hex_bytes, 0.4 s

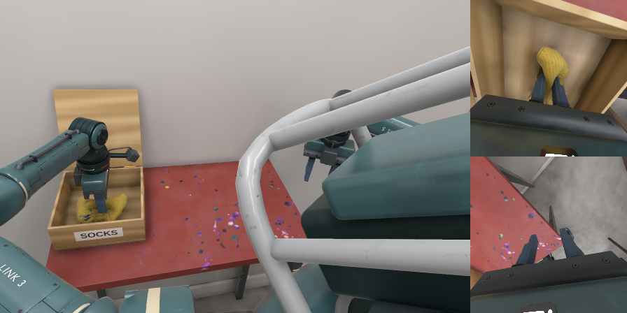R 271 500 630, -1 100 1, 97 1 -23, 45. L -267 592 566, 0 100 0, 24 0 -97, 15. Base. Camera 631, 6 58 81, 99 -11 0

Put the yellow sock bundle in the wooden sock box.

80080080080080080097F7FE80081880D7FF8056B7800800800
